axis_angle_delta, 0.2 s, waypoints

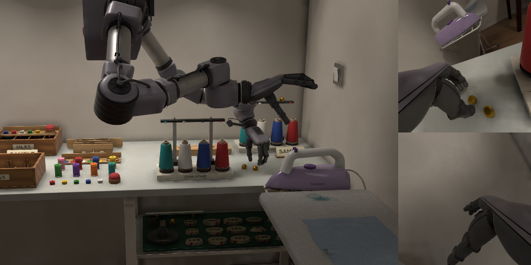R 506 -353 419, 80 -19 -57, 58 4 81, 96, tips 15 -12 123, 26 105 124, 5 106 125, -16 106 122, -40 102 103. L 538 277 45, 0 0 -100, -50 87 0, 44, tips 15 -17 125, 23 -76 125, 5 -76 126, -11 -40 66, -27 -38 59. Base. Camera 85 -1674 704, 11 96 -26, 99 -11 1

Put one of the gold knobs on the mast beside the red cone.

right position: 0.0 0.0 0.0; rotation: 0.87 0.28 0.40 0.1; thumb: 0.0 0.0 0.0; index: 0.0 0.0 0.0; ring: 0.0 0.0 0.0
left position: 0.0 0.0 -0.2; rotation: 0.52 -0.84 0.16 0.2; thumb: 0.0 0.0 0.0; index: 0.0 0.0 0.0; ring: 0.0 0.0 0.0; little: 0.0 0.0 0.0
base: 0.0 0.0 0.0
